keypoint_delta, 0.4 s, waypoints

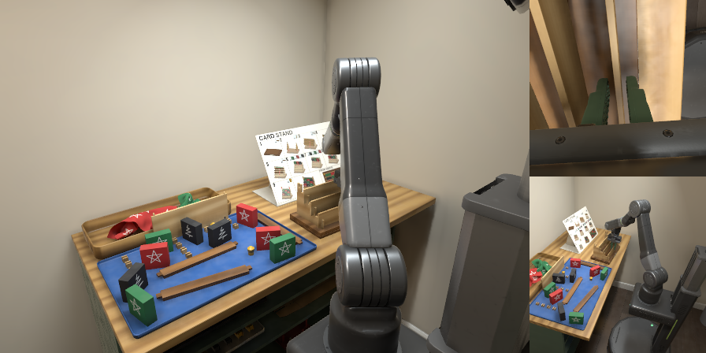R 284 545 1094, 0 100 0, 54 0 -84, 18. Base. Camera 618, -1 36 93, 100 2 0

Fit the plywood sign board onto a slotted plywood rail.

R500489500500500500500500500 B500500500
